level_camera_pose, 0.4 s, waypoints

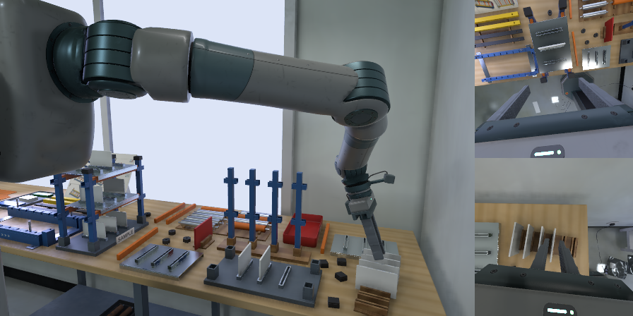R 392 411 837, 30 94 -17, -49 0 -87, 25. L -593 31 1160, 0 100 0, 94 0 -35, 128. Base. Camera 1342, 0 17 99, 100 0 0
R598603459530594483451500413025 L352508540500600500594500465128 B500500500

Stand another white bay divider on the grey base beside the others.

R598620459530594483450500413025
